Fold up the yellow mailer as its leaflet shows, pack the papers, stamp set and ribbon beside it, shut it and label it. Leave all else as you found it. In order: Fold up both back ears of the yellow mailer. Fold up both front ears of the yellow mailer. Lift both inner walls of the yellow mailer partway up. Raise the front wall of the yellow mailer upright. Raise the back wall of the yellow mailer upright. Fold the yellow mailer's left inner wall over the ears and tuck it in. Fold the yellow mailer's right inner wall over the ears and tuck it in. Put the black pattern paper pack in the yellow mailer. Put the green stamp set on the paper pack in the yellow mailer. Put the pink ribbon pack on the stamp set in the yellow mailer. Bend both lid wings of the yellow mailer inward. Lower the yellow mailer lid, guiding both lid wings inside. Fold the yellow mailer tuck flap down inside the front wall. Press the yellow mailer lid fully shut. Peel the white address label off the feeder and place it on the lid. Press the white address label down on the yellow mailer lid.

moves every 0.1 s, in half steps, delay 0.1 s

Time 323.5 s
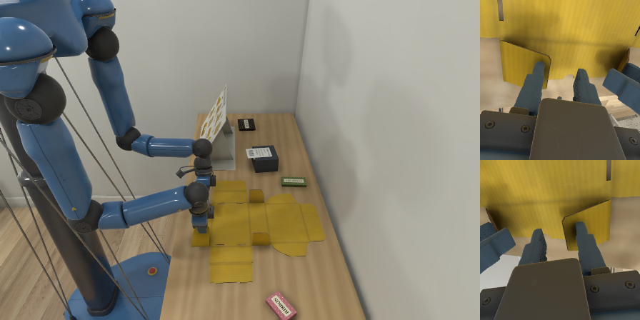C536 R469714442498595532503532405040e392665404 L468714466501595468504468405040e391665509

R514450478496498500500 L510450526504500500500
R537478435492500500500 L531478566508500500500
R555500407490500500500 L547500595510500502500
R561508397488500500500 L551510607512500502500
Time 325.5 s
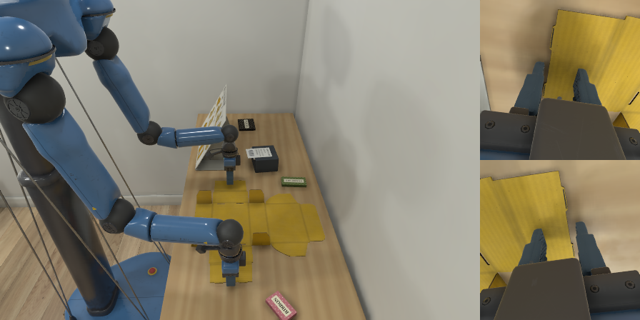C536 R496725396500600509504509400040e417661400 L491725517500600491504491400040e411661514

R498508530 L500508472
R498500534500498498500 L502498466
R498490522 L502488476
R498470526510498500500 L502470472490502500500
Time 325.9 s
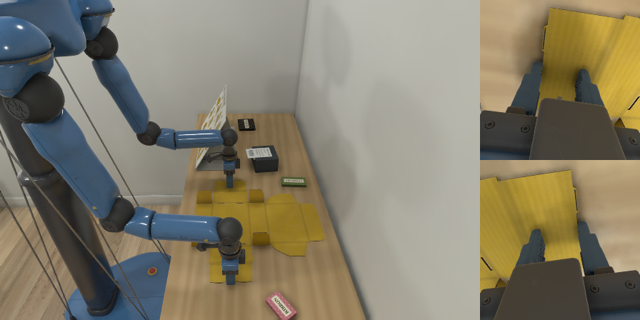C536 R495727399500600506504506400046e416661401 L491727515500600493504493400045e411661513

R496448536518498502500 L502448464482502498500
R496456524518498502500 L500456476482500498500
R498496492510498500504 L498494508490500500504
R500532472 L498530528
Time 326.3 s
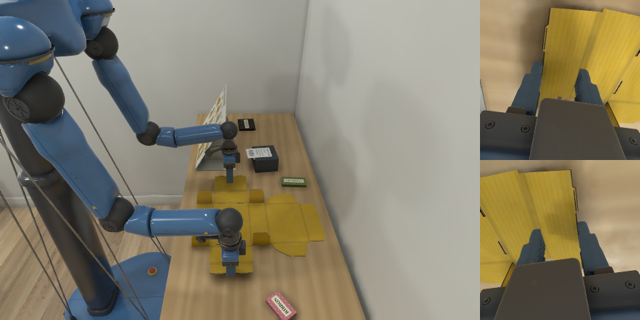C536 R496718401500599511504511401043e416661401 L491718513501599489504489401043e411661513

R502546476506500502500 L502544524494500500510
R502538494 L500538506
R498516514 L500516486
R496490522 L500490476500500500489
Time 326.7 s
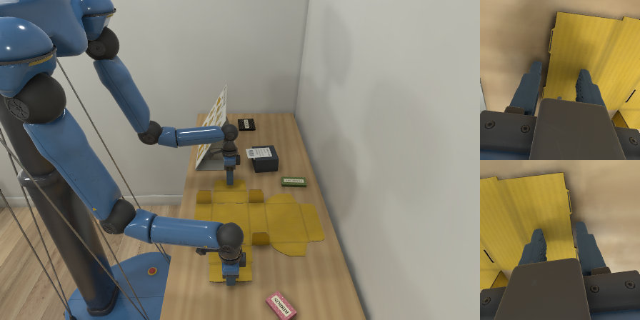C536 R496726397499599515504515401040e417661400 L491726517500599485504485401051e411661515

R496470518 L498470482
R498456524502500500500 L500456476
R497444538506500500500 L501444462496500500500
R497440558 L503438442492500498500
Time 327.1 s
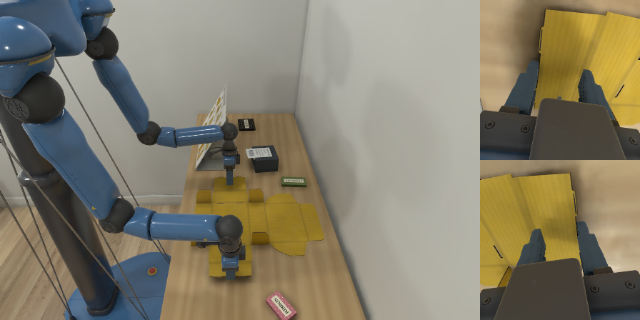C536 R495720400500599514504514401043e416661401 L491720513500599486504486401054e411661514

R495444578508500498500 L503442418490502496500
R495446582508500496500 L503446416494500494500
R495448580506500494500 L503448418496498494500
R495454580504500494500 L503454420496498494500
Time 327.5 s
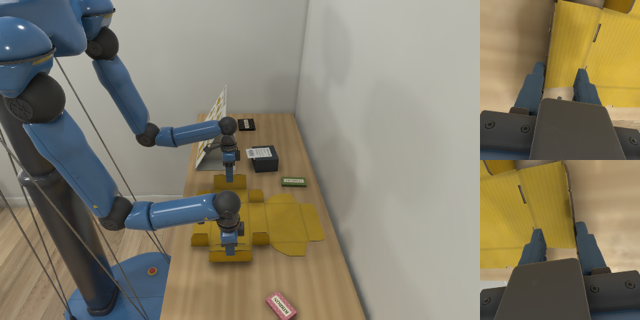C536 R495707415502598517504517402041e414662404 L491707499503598483504483402040e410661511

R493464582504502494500 L503464420496498494500
R495478584504502496500 L503478416496500494500
R495494586504500496500 L505492414496500494500
R497502568504500496500 L503500434
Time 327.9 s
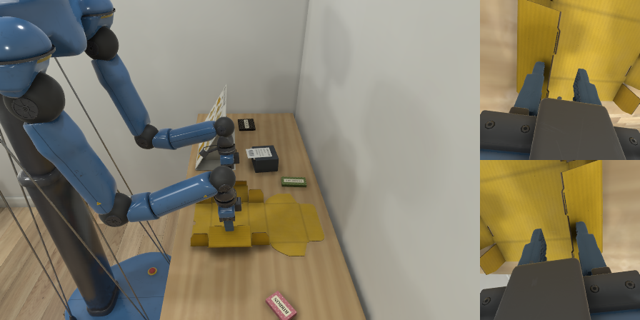C536 R494699433507598519504519402041e414662408 L492699481508598481504481402040e411661506

R498502532 L502502468498500498500
R500480500502502492500 L500480498498498490500
R502444484502504478500 L500444516500496478500
R494442480500496476540 L500446514502504474510
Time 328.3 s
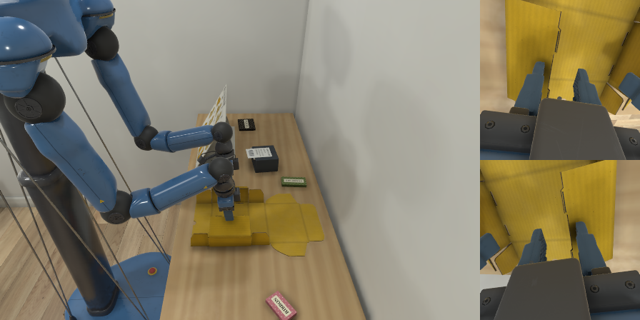C536 R494698441511597520504520402041e413662409 L492698472512597480504479402040e410661504

R482476484494478486540 L502484496502522482500
R476510488490460494540 L506520480502538490500
R474522488488450498540 L512534472502548492500
R472524486486446500540 L514538470502554490500
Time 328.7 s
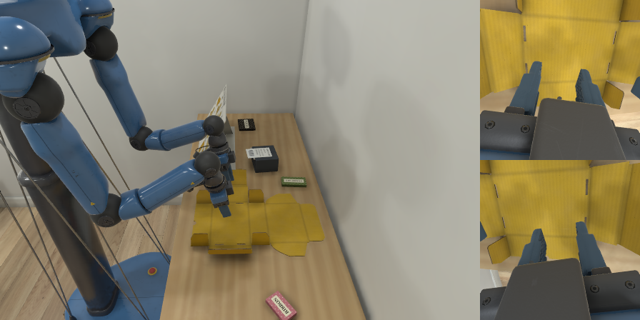C536 R490692438520596520522515404047e406663408 L493693472523595478486481403050e406662505

R468524484486444498529 L512536470502556490500
R466524484486442498500 L508534470502556490500
R466520486484442498500 L506536470502556490500
R466522486484444498500 L508536470500556490500
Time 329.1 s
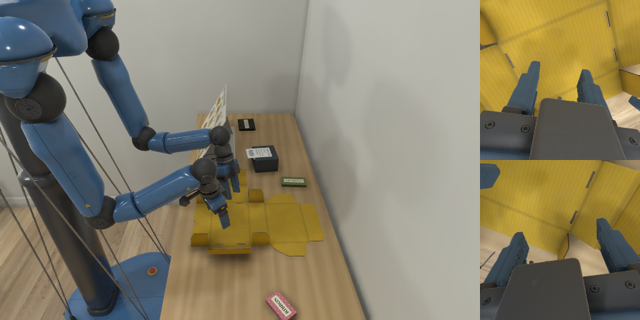C536 R484697435513598516560505420090e402664406 L496701465519594470446485417050e409661504

R468522484486444498500 L510536470500556490500
R470522484486444500500 L510538470502556490500
R470522486486444498500 L510536470502556488500
R468522486486444498500 L508534472502556488500
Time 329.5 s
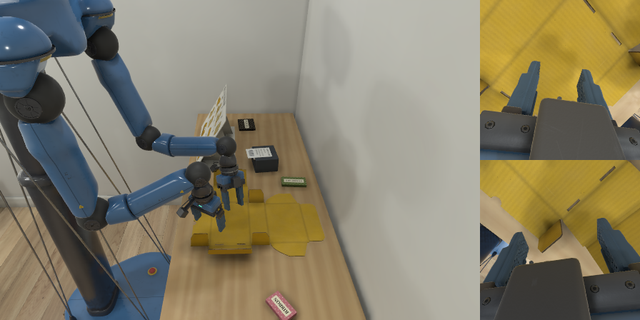C536 R476702431508599509588497453090e397664405 L497710458511593464415490448050e414660502

R468520484486446498500 L506532474502554490500
R474518486488452498500 L506530476502546492500
R480514490490462498500 L506524480502536492500
R486510494494474500500 L504516488500524494500
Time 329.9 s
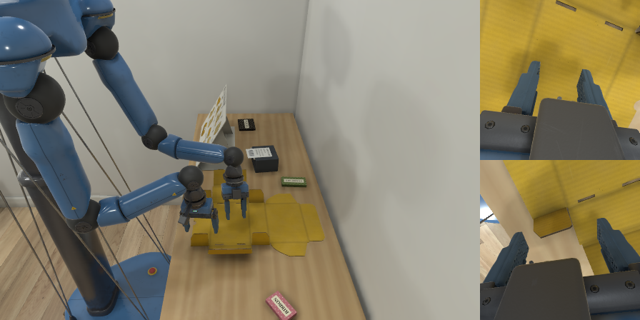C536 R470707428508600502599493493090e391665404 L499717452504593463401498485050e421657499

L502506496500512498500
R500500500498498500500
hold
hold
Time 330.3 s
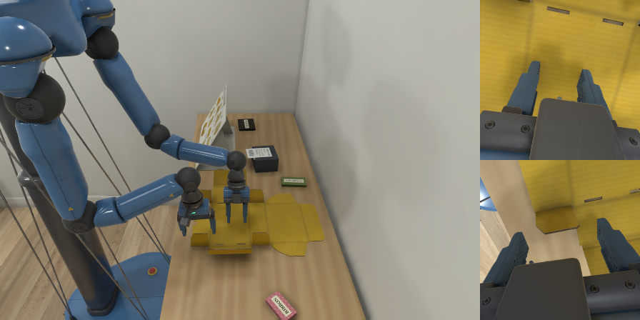C536 R468708428508600500600492505090e389665403 L500719451501593463400500497050e423655498

R500538502502502500497 L498524502500498500500
R500568504502502502486 L500546504
R504550504 L500546502
R514514502 L502534500
